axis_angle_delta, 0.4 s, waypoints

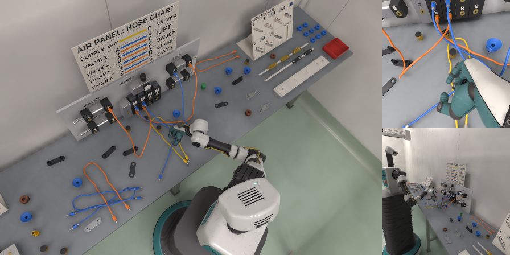R 411 -287 961, 11 68 -73, 76 -53 -38, 11, tips 17 28 107, 18 65 108, 7 43 74, -10 40 66, -22 39 59. Base. Camera 155 196 2301, 14 -42 -90, -84 -53 11

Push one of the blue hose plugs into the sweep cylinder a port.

position: 0.0 0.0 0.0; rotation: 0.59 0.15 -0.79 0.1; gripper: 1.1; thumb: 0.0 0.0 0.0; index: 0.0 0.0 0.0; middle: 0.0 0.0 0.0; ring: 0.0 0.0 0.0; little: 0.0 0.0 0.0
base: -0.4 -0.7 3.4
